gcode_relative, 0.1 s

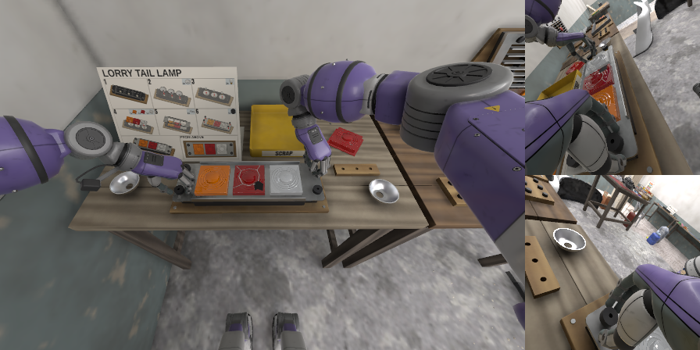R 470 -154 60, 1 0 -100, -86 -51 0, 32, tips 15 23 124, 24 70 125, 6 70 125, -10 40 66. L 387 238 59, 0 1 -100, -23 97 1, 32, tips 15 -23 124, 24 -71 126, 7 -70 125, -10 -41 66. Base. Head 0 54. Camera 111 0 512, 58 0 -81, 0 -100 0

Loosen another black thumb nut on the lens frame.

T1 G91 G1 X0.1 Y1.0 Z-0.1 A0.3 B-0.1 C-12.2 S32.4
T2 G91 G1 X0.3 Y0.1 Z0.5 A0.0 B-0.2 C-12.2 S31.7
